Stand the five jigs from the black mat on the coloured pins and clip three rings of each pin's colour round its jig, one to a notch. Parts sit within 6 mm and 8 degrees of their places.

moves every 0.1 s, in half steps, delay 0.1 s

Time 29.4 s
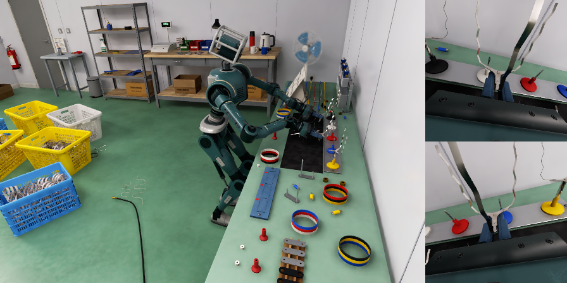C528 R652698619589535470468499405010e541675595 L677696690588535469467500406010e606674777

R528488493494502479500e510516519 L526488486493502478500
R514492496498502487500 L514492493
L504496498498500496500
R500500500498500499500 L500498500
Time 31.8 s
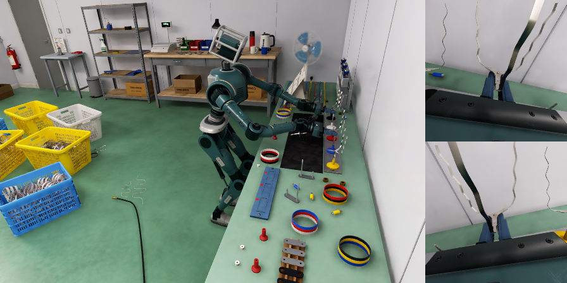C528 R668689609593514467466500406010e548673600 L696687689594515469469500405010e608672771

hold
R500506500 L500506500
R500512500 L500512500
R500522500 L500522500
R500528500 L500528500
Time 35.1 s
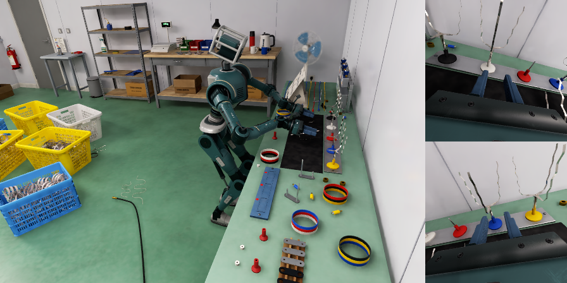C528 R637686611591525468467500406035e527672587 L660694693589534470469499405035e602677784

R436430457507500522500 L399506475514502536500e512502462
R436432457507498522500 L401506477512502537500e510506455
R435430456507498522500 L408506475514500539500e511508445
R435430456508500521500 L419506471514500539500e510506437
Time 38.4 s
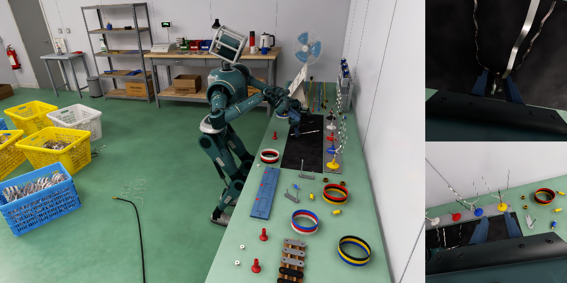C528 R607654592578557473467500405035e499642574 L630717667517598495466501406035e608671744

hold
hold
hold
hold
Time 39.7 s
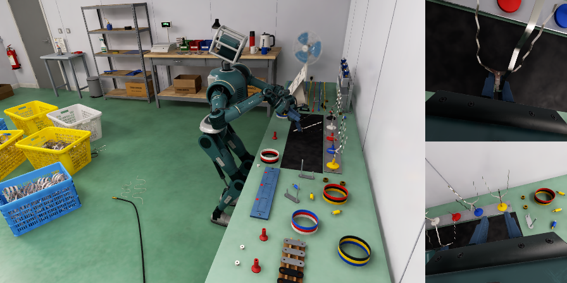C528 R607654592578557473467500405035e499642574 L634707666540591487466501406010e610669747

L554480475486500461500
L554482475485500463500
L552484477486500464500e501496498
L552482477488500463500e501494496
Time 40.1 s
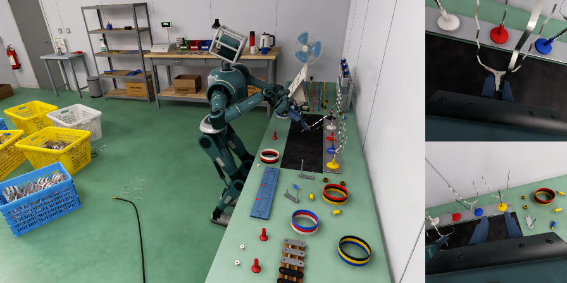C528 R607654592578557473467500405035e499642574 L646703660563575479467501406010e610668747

L551480475488500463500e500498494
L551480475486500464500e497504492
L551480475485500463500e495506490
L550480477485500463500e495506488
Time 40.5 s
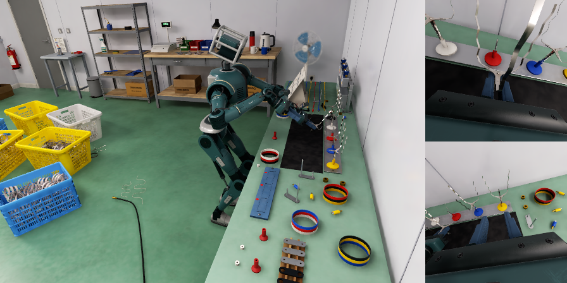C528 R607654592578557473467500405035e499641574 L657699655580554473467501406010e610668745

L550482477488500463500
L550480477488500463500
L544480477486500464500
L536484483488500471500
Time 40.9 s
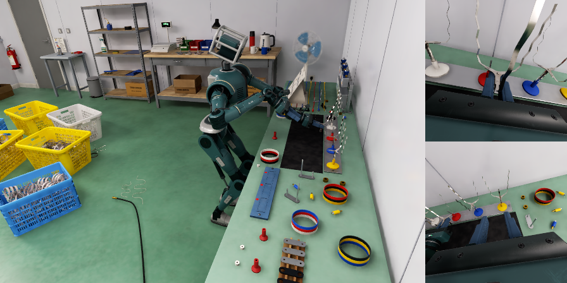C528 R607654592578557473467500405035e499641574 L667695651591527469468501405010e609669742

L526488488492500479500
L515492495496500489500
hold
hold
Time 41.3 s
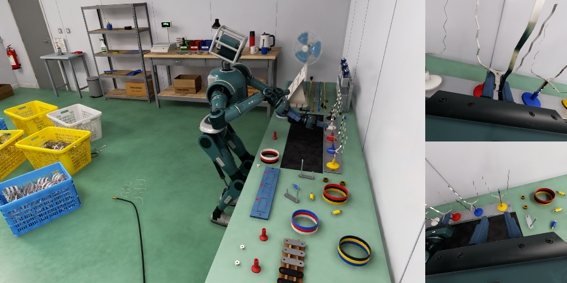C528 R607654592578557473467500405035e499641574 L672693648594514468468501405010e607671738

L500500500
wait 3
L507492501
L514482502
L524470505
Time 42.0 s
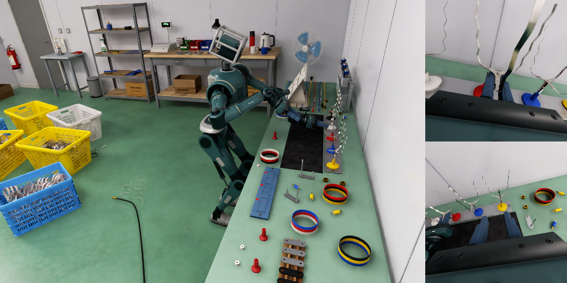C528 R607654592578557473467500405035e499641574 L672692648594514468468501405010e607670738

L529464507e513474506
L533468505
L534478503
L533490502
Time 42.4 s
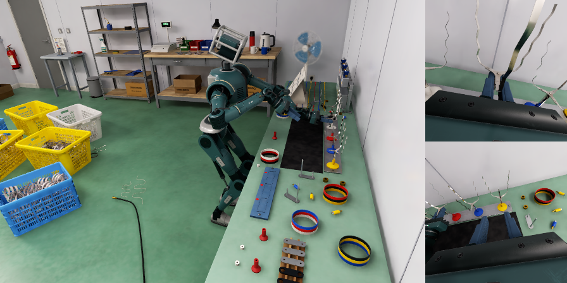C528 R607654592578557473467500405035e499641574 L679685650594514468468501405010e609666739

L527496500
L514502499
L506506500
L502512501
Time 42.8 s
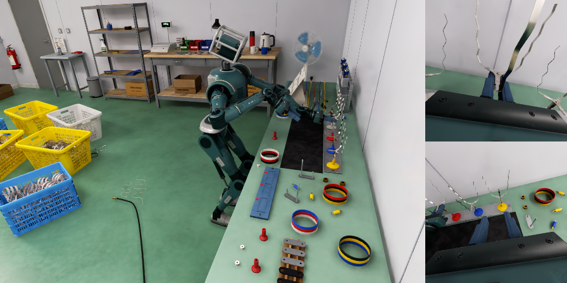C528 R607654592578557473467500405035e499641574 L683684650594514468468501405010e609665738

L500514500
L498512499
L498508499
L500504500
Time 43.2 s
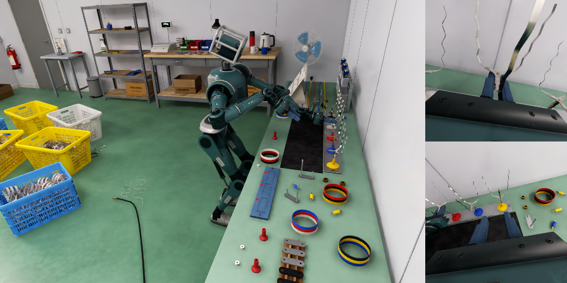C528 R607654592578557473467500405035e499641574 L683687650594514468468501405010e609666737

hold
hold
L500506500
L500512500
L500522500
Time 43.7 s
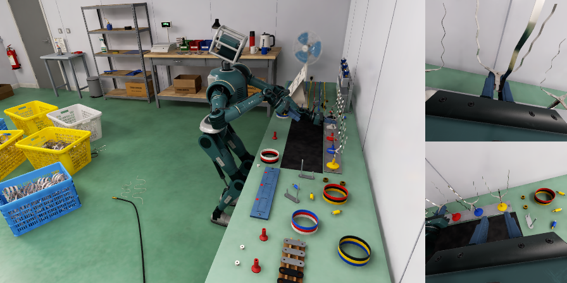C528 R607654592578557473467500405035e499641574 L683688650594514468468501405010e609666737

L500528500
L499532502
L500532500
L498526499e495504493
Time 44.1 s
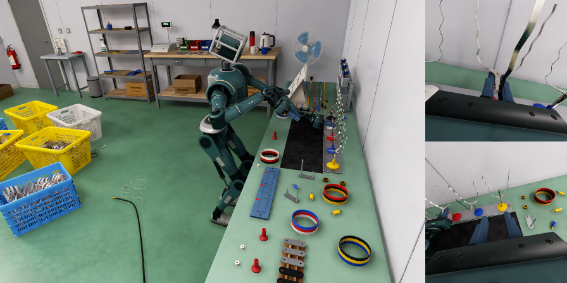C528 R607654592578557473467500405035e499641574 L683694650594514468468501405010e607669736

L498516499500500500514
L502506501
hold
hold
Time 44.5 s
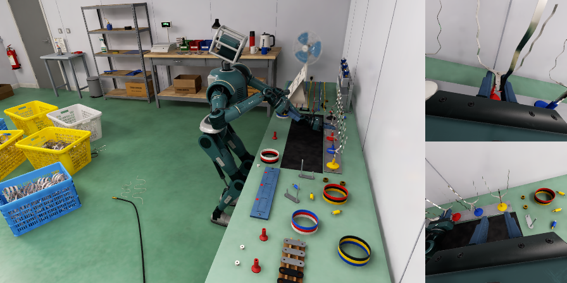C528 R607654592578557473467500405035e499641574 L683697650594514468468501405023e606670735

hold
hold
L500500500
hold
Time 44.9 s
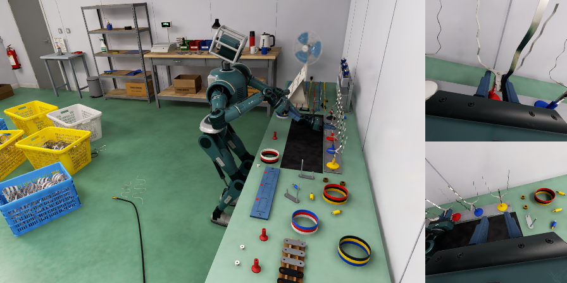C528 R607654592578557473467500405035e499641574 L683697650594514468468501405024e606670735

hold
hold
L481496507500500500511
L458492514
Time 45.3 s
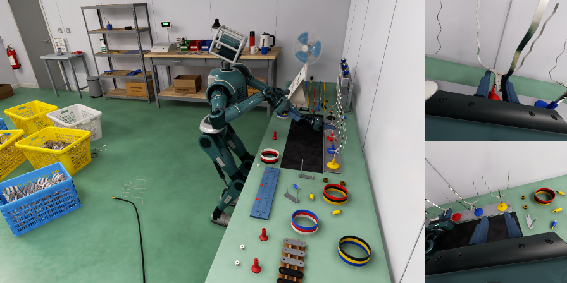C528 R607654592578557473467500405035e499641574 L683697650594514468468501405024e606670735

L432486523
L415478527e509508553
L417462528e512498547
L429446526e512490537
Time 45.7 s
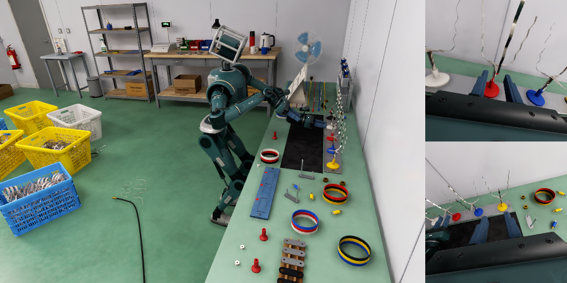C528 R607654592578557473468500405035e499641574 L668693654594514468467501405035e608672744

L447426520e514480526
L461410514500500497500e517470517
L472398510e518462510
L481396507e517458505
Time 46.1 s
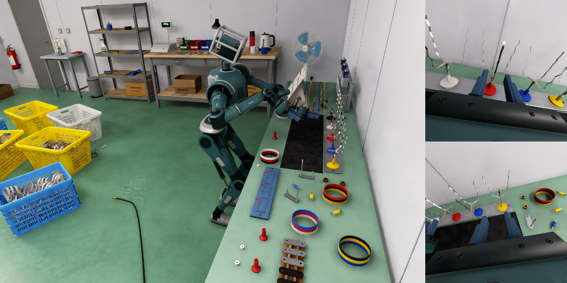C528 R607654592578557473467500405035e499642574 L658677658594513468467501406035e611668750

L493402502e515458498
L508418497e512462492
L535442488e508470488
L561462479e506472481
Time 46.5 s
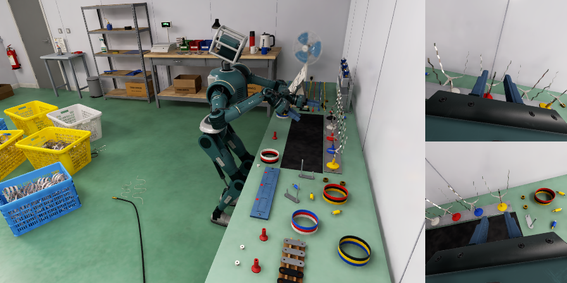C528 R607654592578557473467500405035e499642574 L657659658594513468467501405035e614659750

L585484470e502476473
L593494464
L580500472
L557502481
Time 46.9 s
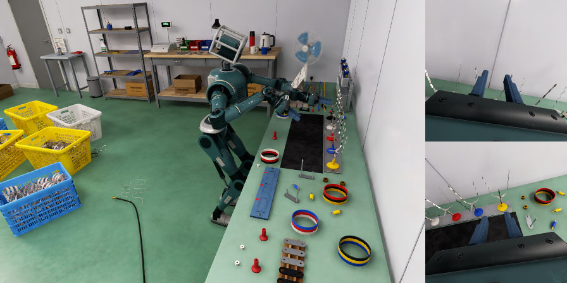C528 R607654592578557473467500405035e499641574 L674655652594513468468501405035e615655745

L530502490
hold
hold
hold
hold
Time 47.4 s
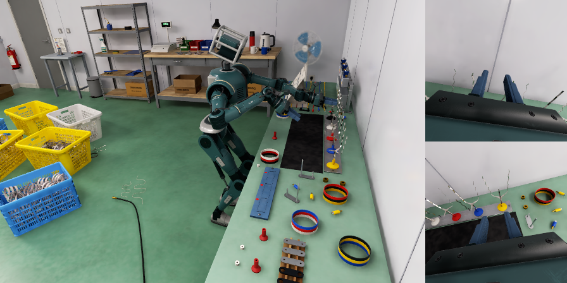C528 R607654592578557473467500405035e499642574 L680655651594513468468501405035e614654741

B500499500
B499496501
B499494502
B499491503
B499489503
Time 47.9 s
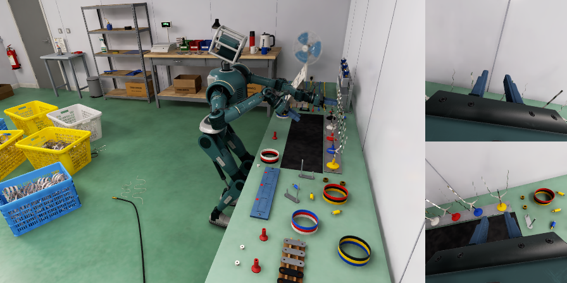C528 R606654591578557474468500405035e499642573 L679655650594513468468501405035e613654741

L501500498 B499486503
B498484504
B498482505
B498480506
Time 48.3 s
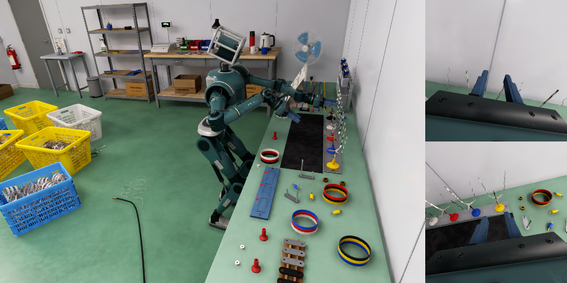C528 R605654586578557474469500405035e498641567 L677655646594513469469501405035e611654736

B498477506
B497475507
B497473508
B497471508
